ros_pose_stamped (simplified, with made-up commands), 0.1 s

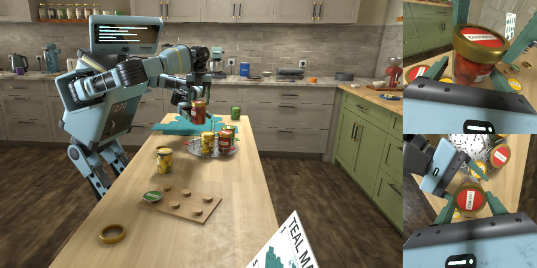R 549 -57 275, 1 0 -100, 95 30 1, 71. L 557 -63 200, 79 -55 -27, -57 -82 0, 94. Base. Camera 1028 -1243 553, -35 88 -32, 93 37 1
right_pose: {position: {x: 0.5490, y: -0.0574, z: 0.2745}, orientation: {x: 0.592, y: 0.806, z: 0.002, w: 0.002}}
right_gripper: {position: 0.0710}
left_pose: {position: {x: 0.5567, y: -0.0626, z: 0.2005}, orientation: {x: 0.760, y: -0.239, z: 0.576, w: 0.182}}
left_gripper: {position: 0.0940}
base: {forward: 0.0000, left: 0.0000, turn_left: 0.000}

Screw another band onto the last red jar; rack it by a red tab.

right_pose: {position: {x: 0.5487, y: -0.0574, z: 0.2758}, orientation: {x: 0.592, y: 0.806, z: 0.002, w: 0.002}}
right_gripper: {position: 0.0576}
left_pose: {position: {x: 0.5563, y: -0.0630, z: 0.2011}, orientation: {x: 0.760, y: -0.239, z: 0.576, w: 0.182}}
left_gripper: {position: 0.0651}
base: {forward: -0.0001, left: -0.0001, turn_left: 0.000}
